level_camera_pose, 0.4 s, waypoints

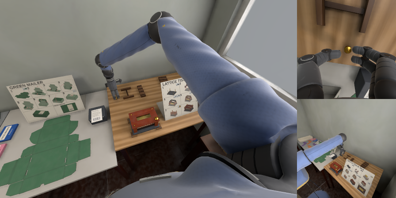R -297 723 686, 0 100 -1, 44 0 -90, 28, tips 0 -26 158, 15 24 160, -15 24 160. Base. Head -19 48. Camera 1587, 0 75 67, 100 0 0
R426681421500600499544500410028t500500500i500500500m500500500 B500500500 E500500

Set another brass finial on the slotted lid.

R426690421500600500545500411028t500501499m500501500
